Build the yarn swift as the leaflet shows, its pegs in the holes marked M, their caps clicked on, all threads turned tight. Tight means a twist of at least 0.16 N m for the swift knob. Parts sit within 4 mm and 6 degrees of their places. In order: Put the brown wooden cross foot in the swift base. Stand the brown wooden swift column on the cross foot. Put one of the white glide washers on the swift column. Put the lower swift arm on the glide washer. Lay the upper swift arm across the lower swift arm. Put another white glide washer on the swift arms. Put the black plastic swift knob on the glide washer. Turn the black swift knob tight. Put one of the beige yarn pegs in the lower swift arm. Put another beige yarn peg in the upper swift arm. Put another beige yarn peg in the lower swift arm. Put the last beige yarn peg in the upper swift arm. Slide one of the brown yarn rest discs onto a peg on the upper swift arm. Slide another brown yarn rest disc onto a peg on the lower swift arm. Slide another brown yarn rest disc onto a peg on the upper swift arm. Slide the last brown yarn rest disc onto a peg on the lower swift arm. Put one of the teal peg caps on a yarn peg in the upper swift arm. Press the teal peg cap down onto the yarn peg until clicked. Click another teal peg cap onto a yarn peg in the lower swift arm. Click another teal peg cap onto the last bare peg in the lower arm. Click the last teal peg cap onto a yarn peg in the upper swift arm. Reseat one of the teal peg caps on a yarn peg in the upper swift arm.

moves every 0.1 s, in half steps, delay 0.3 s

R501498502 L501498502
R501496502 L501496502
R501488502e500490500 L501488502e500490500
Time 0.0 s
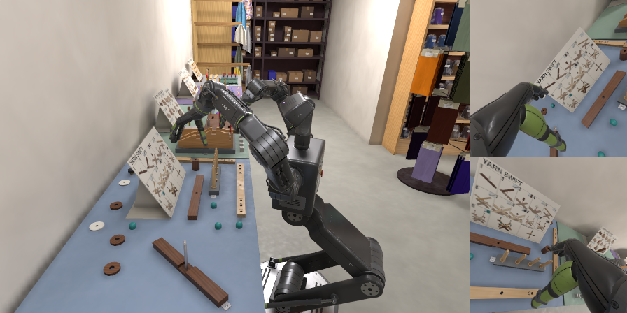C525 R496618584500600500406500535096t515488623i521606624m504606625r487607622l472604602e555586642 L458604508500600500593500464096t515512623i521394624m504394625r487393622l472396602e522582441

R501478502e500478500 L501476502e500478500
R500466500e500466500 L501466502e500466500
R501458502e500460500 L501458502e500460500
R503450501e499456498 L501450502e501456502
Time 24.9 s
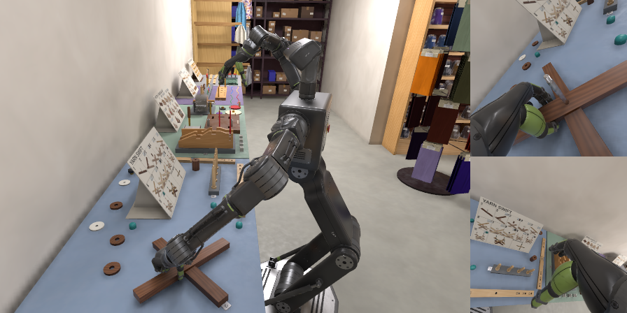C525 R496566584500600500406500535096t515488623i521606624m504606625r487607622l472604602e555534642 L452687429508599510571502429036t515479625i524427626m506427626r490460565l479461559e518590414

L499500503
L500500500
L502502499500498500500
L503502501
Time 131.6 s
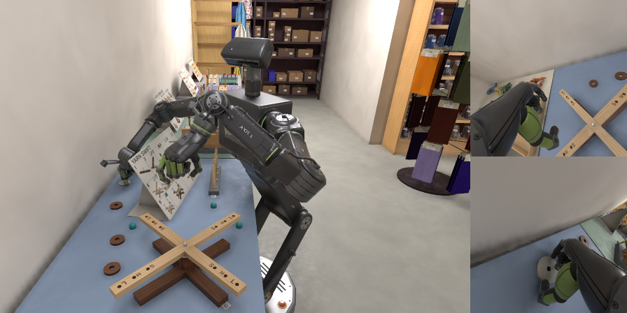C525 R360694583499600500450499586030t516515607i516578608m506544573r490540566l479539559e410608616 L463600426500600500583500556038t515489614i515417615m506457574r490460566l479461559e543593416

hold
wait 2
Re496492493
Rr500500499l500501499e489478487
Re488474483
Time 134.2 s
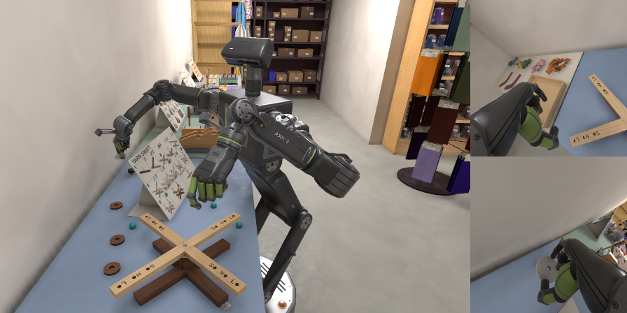C525 R360650581499600500450500586030t516516608i516578609m506545567r490542559l478540553e411581623 L486601398500600501556500583038t515489614i515417615m506457574r490460566l479461559e566591419

R518432416498464501500 L507498496500498500500
R522454404498454501500
R522470393498448501500
R524484386496448501500t501510498m500500499r500500499l500500499
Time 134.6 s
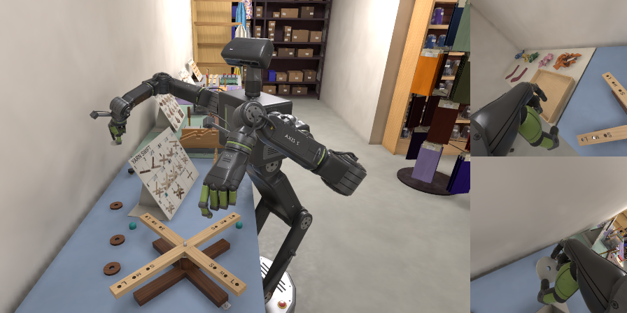C525 R363631567499600500438500579030t515516608i516579609m506545564r490543557l478542552e410572617 L490601393500600500551500586038t515489614i515417615m506457574r490460566l479461559e569591420

R527492383496452501500e486480435
R527496381496456501500
R527498381496456501500
R527498381496456501500e489506430
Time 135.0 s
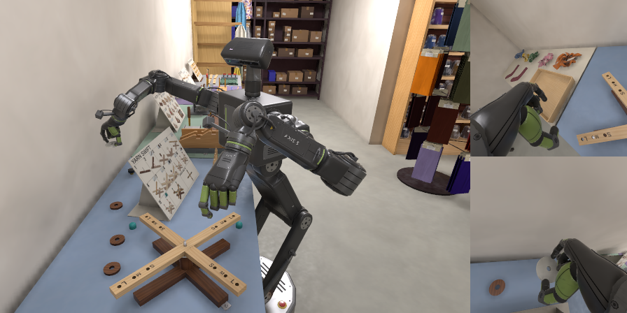C525 R368627543499600498414500550030t515516608i516579609m506545563r490543556l478542551e407568606 L490601393500600500551500586038t515489614i515417615m506457574r490460566l479461559e569591420

R529498382496454501500
R535498386496454501500
R542498388496452501500
R547498391496452501500
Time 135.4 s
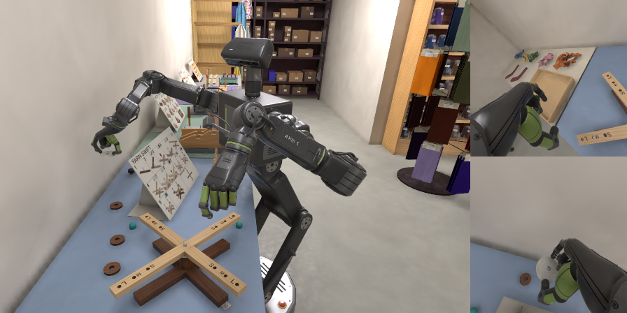C525 R374627516500600496402500519030t516516608i516579609m506545563r490543556l478542551e405568590 L490601393500600500551500586038t515489614i515417615m506457574r490460566l479461559e569591420

R554498393494450502500
R562498396494448500500
R568498403496446499500
R576496408497446497500
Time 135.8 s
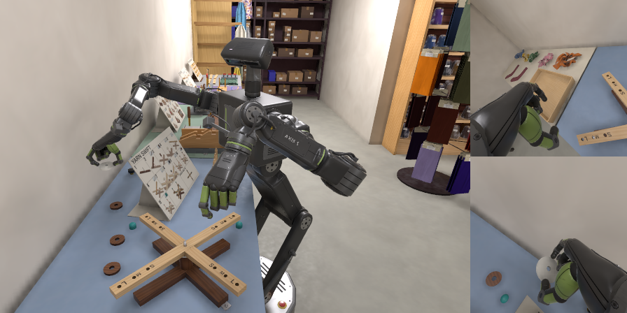C525 R384627491501600494401500483030t516516608i516579609m506545563r490543556l478542551e406568576 L490601393500600500551500586038t515489614i515417615m506457574r490460566l479461559e569591420

R582498413497446497500
R588498419495446498500
R592498424495446498500e517506445
R597498431497448497500
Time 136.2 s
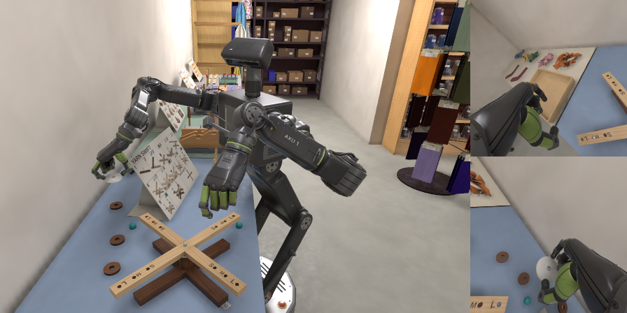C525 R400627470505600494416501445030t516516608i516579609m506545563r490543556l478542551e408570564 L490601393500600500551500586038t515489614i515417615m506457574r490460566l479461559e569591420

R600498434497448497500
R603498435497448497500
R603498437497446497500
R599500438497446497500
